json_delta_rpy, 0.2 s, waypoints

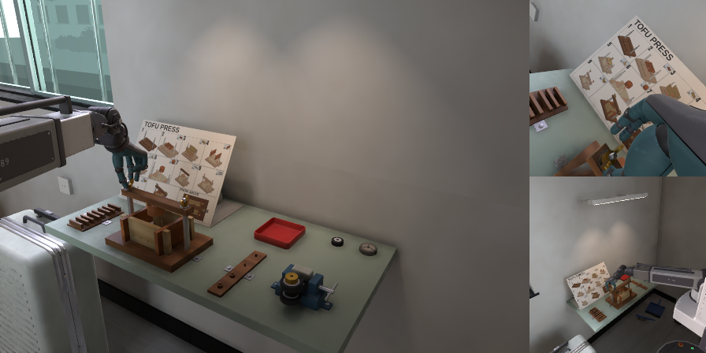R 643 341 172, -1 0 -100, 89 45 0, 39, tips 10 21 121, 24 75 123, 6 75 123, -8 32 79, -18 32 70. Base. Camera 55 -609 597, 74 57 -36, 61 -79 2

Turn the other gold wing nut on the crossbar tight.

{"arm": {"position": {"x": 0.3, "y": 17.1, "z": -0.1}, "rotation": {"roll": -0.1, "pitch": 0.0, "yaw": 3.8}, "grip": 0.46, "thumb": {"thumb_x": 5.1, "thumb_y": -4.5, "thumb_z": 0.9}, "index": {"index_x": 0.2, "index_y": 0.3, "index_z": 0.0}, "middle": {"middle_x": 0.0, "middle_y": 0.1, "middle_z": 0.0}, "ring": {"ring_x": 0.0, "ring_y": -0.3, "ring_z": -1.2}, "little": {"little_x": 0.1, "little_y": 0.2, "little_z": 0.6}}, "base": {"forward": 0.0, "left": 0.1, "turn_left": 0.0}}
